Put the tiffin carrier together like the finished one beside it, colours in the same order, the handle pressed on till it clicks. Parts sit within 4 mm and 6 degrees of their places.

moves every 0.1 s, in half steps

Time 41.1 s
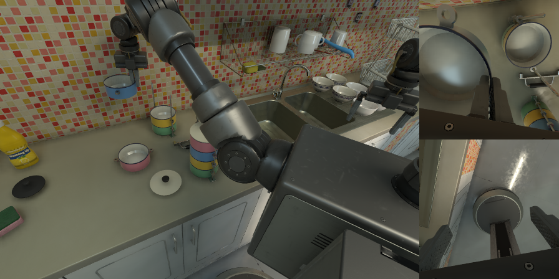C541 R633589383500600500586500449110e649497318 L436600448499600500598501520004e471524389

L606458577502446499500
L603464576502446499500
L595478570500450500500
L585490562502454499500
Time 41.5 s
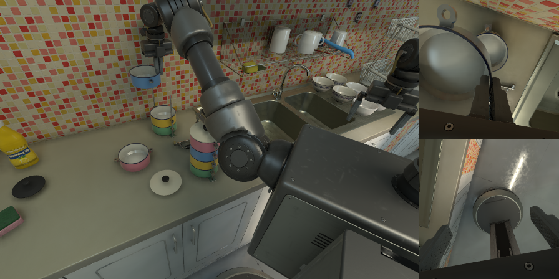C541 R633589382500600500586500449110e649497318 L456594464499600500584501554004e485524400

L564506545501462498500
L544514532501472498500
L523524517500484500500
L513528509
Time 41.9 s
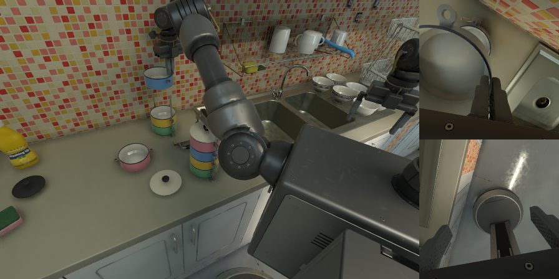C541 R633589383500600500586500449110e649497318 L465598470500600500573500569004e490528406

L505520503
hold
hold
hold
L501518498
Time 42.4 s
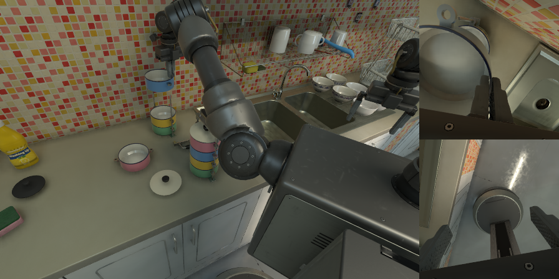C541 R633589383500600500586500449110e649497318 L465600470500600500573500568004e489530406

L501540496
L499548496
L499542498
L501532498
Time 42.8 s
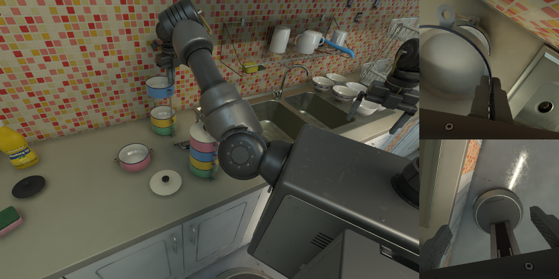C541 R633589383500600500586500449110e649497318 L465609470500600500573500568004e485533406

L501526498
L501530498
L500544500
L500564500
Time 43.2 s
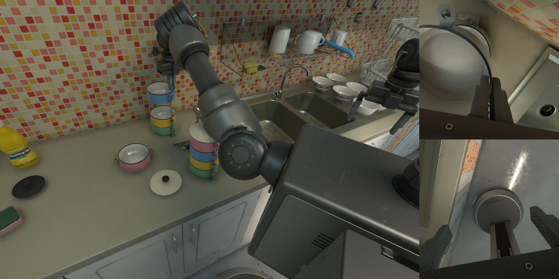C541 R633589382500600500586500449110e649497318 L465616470500600500573500568004e482536406

L499580498
L500574500
L500558500
L501538498
